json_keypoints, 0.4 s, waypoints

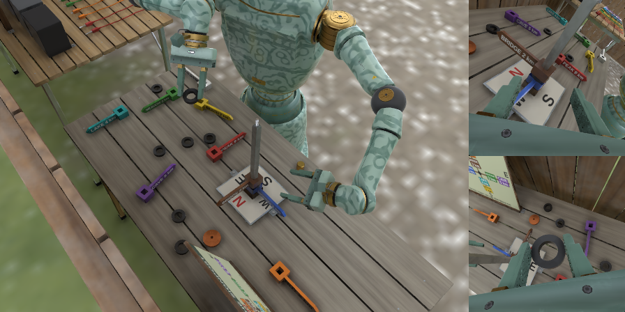R 601 15 1117, 59 20 -78, 30 -95 -3, 44. L 576 324 871, -2 -92 -39, -96 -9 25, 68. Base. Camera 1187 500 1871, -50 -30 -81, -50 86 -1
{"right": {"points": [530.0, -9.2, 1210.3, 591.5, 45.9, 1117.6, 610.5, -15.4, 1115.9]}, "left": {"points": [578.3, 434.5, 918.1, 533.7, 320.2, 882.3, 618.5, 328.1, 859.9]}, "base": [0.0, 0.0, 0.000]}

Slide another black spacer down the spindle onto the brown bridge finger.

{"right": {"points": [509.0, 104.9, 1246.9, 563.3, 176.6, 1162.9, 594.2, 132.0, 1162.3]}, "left": {"points": [578.2, 434.6, 918.3, 533.6, 320.3, 882.5, 618.4, 328.1, 860.1]}, "base": [0.0, -0.2, 0.000]}
